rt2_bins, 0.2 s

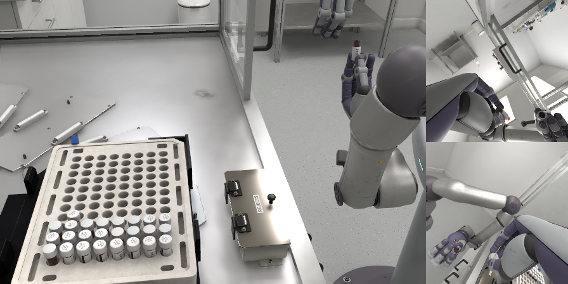R 396 194 323, 1 14 -99, -45 89 12, 10, tips 16 36 136, 23 62 138, 5 63 138, -12 58 134. L 332 162 251, 17 -29 94, -32 89 33, 1, tips 17 -42 136, 24 -65 139, 5 -55 137, -12 -55 134. Camera 402 1014 617, 21 -80 -57, -97 -25 0

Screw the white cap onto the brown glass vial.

0 109 118 144 135 125 175 255 128 128 128 128 128 128 128 128 128 128 128 128 128 128 128 128 128 128 254 128 128 128 128 128 128 128 128 128 128 128 128
